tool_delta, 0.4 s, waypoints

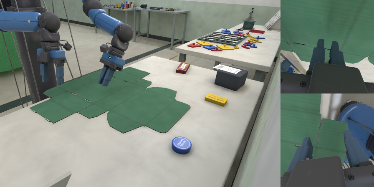R -348 342 743, -5 98 -19, -96 1 28, 60. L -143 357 768, -38 87 -31, 75 8 -66, 14. Base. Camera 408, 2 47 88, 100 -4 0

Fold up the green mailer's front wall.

R390494500513484535500 L494513514500497487500 B500499500
